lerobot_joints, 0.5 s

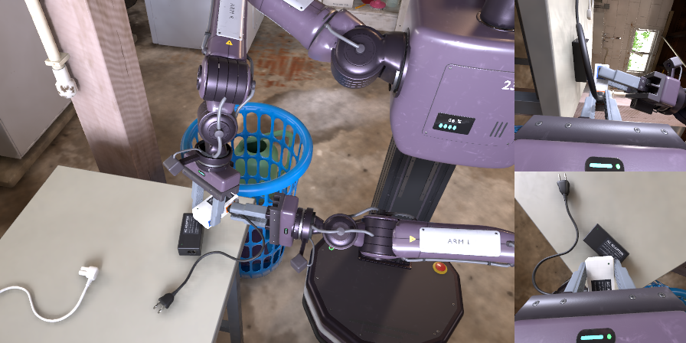R joints 47 122 -54 132 -63 3 141, 312 -476 867, 23 -11 -97, -51 -86 -2, 45. L joints 51 -11 -99 76 8 4 143, 294 -417 861, -2 -100 -1, 0 -1 100, 13. Torso joints 608. Camera 806 -259 1532, -68 -15 -72, -22 98 0
{"right_j1.pos": 46.6, "right_j2.pos": 121.8, "right_j3.pos": -54.0, "right_j4.pos": 131.7, "right_j5.pos": -63.2, "right_j6.pos": 3.0, "right_j7.pos": 141.2, "right_grip.pos": 41, "left_j1.pos": 51.0, "left_j2.pos": -10.9, "left_j3.pos": -98.9, "left_j4.pos": 76.3, "left_j5.pos": 7.7, "left_j6.pos": 3.6, "left_j7.pos": 142.6, "left_grip.pos": 12, "t1.pos": 607.9}

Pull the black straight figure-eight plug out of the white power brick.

{"right_j1.pos": 46.4, "right_j2.pos": 122.2, "right_j3.pos": -54.2, "right_j4.pos": 131.2, "right_j5.pos": -63.2, "right_j6.pos": 2.7, "right_j7.pos": 139.6, "right_grip.pos": 32, "left_j1.pos": 51.2, "left_j2.pos": -8.6, "left_j3.pos": -98.7, "left_j4.pos": 78.2, "left_j5.pos": 7.8, "left_j6.pos": 3.9, "left_j7.pos": 142.4, "left_grip.pos": 0, "t1.pos": 607.9}
